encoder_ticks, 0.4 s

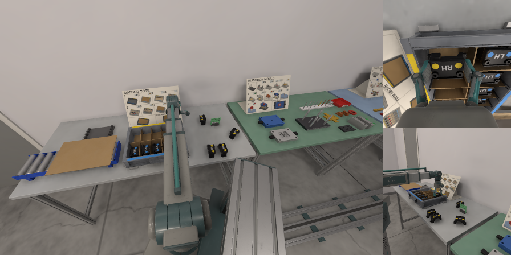R joints 63 92 80 79 0 -92 86, 325 -552 86, 0 0 -100, -50 87 0, 69. Torso joints 656. Base. Camera -19 93 799, 23 -67 -70, -95 -32 0
2770,3090,80,79,2046,1003,3032,69,656,0,0,2048

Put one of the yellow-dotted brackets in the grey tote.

2772,3051,79,78,2051,1044,3030,58,656,0,0,2048
